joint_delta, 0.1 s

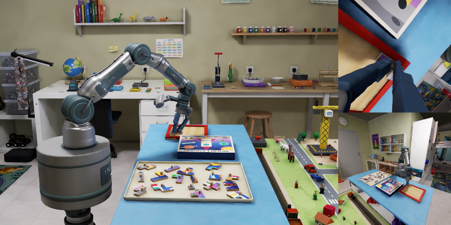R joints -45 49 81 5 66 -75, 428 424 849, -26 -13 -96, -85 -43 29, 10. Torso joints 137. Base. Camera 754 -1665 1475, -16 96 -24, 99 17 -1

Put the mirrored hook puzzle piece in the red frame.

R499508501501491500499
